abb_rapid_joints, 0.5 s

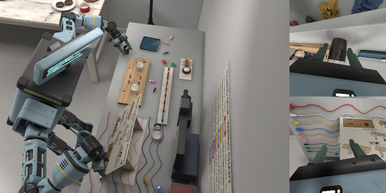R joints 87 76 -38 129 93 -106 34, 390 -365 235, 13 2 -99, -25 97 -1, 72. L joints 134 119 -129 92 133 -47 -84, 316 610 29, 64 -37 -67, 51 86 1, 62. Torso joints 401. Base. Camera 629 -853 1492, -7 59 -80, 99 15 2
T_ROB_R: MoveAbsJ [86.6,76.3,-37.9,128.5,93.5,-105.8,34.3], vmax, fine, tool0;
T_ROB_R: g_MoveTo 72.0;
T_ROB_L: MoveAbsJ [134.2,119.3,-128.7,92.2,133.3,-47.2,-83.7], vmax, fine, tool0;
T_ROB_L: g_MoveTo 61.6;
Set_torso [401.5];
Set_base [0.0,0.0,0.0];

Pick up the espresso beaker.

T_ROB_L: MoveAbsJ [134.5,119.0,-129.2,92.1,133.4,-46.8,-83.8], vmax, fine, tool0;
T_ROB_L: g_MoveTo 40.6;
Set_base [-0.1,0.1,0.0];
